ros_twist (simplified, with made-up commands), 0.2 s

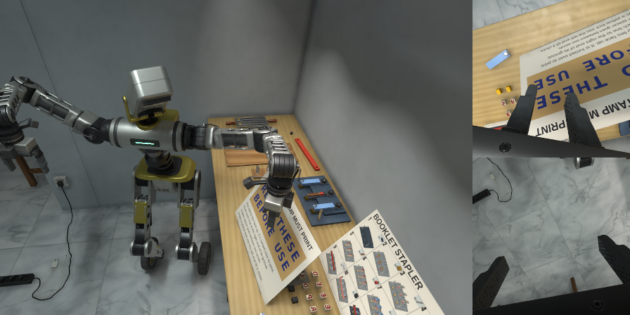R 315 -341 329, 0 0 -100, 0 100 0, 110. L 440 502 324, 1 0 -100, -96 29 -1, 34. Base. Camera 1016 411 1009, -78 -4 -63, -8 100 4

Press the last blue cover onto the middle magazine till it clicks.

right_twist: {linear: {x: 0.002, y: 0.001, z: 0.000}, angular: {x: 0.00, y: 0.00, z: 0.00}}
right_gripper: {position: 0.110}
left_twist: {linear: {x: -0.003, y: 0.004, z: 0.000}, angular: {x: 0.00, y: 0.00, z: 0.00}}
left_gripper: {position: 0.034}
cmd_vel: {linear: {x: 0.232, y: 0.008}, angular: {z: 0.34}}
